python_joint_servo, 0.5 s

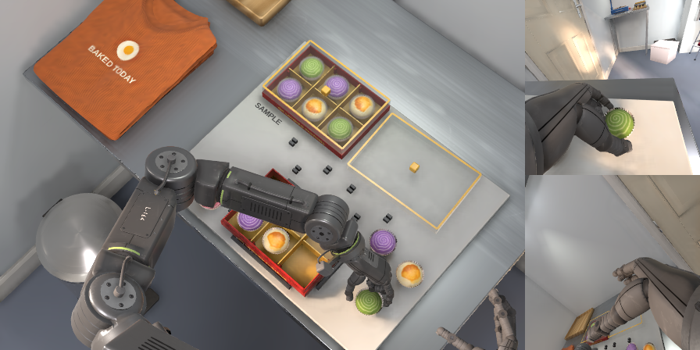R joints 28 29 -5 119 77 -53 67, 518 -109 1135, 2 100 -3, 100 -2 5, 81, tips 13 -10 103, 18 89 104, 3 90 105, -11 90 102, -24 88 86. L joints 56 43 -72 102 85 -48 11, 472 45 842, -32 -32 -89, -71 70 0, 38, tips 13 -4 105, 13 -73 105, 5 -37 62, -9 -34 55, -18 -33 50. Torso joints 683. Camera 155 -202 2333, 18 35 -92, 82 -57 -5
right.servo_j([0.487, 0.513, -0.079, 2.082, 1.343, -0.925, 1.165])
right.gripper.move(0.081)
right.move_thumb(0.013, -0.010, 0.103)
right.move_index(0.018, 0.089, 0.104)
right.move_middle(0.003, 0.090, 0.105)
right.move_ring(-0.011, 0.090, 0.102)
right.move_little(-0.024, 0.088, 0.086)
left.servo_j([0.977, 0.753, -1.258, 1.772, 1.482, -0.835, 0.197])
left.gripper.move(0.038)
left.move_thumb(0.013, -0.004, 0.105)
left.move_index(0.013, -0.073, 0.105)
left.move_middle(0.005, -0.037, 0.062)
left.move_ring(-0.009, -0.034, 0.055)
left.move_little(-0.018, -0.033, 0.050)
torso.move(0.683)

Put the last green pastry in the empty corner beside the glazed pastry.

left.servo_j([0.975, 0.751, -1.259, 1.769, 1.481, -0.833, 0.195])
left.gripper.move(0.018)
left.move_thumb(0.013, -0.011, 0.105)
left.move_index(0.013, -0.064, 0.105)
left.move_middle(0.005, -0.037, 0.059)
left.move_ring(-0.009, -0.034, 0.052)
left.move_little(-0.018, -0.033, 0.048)
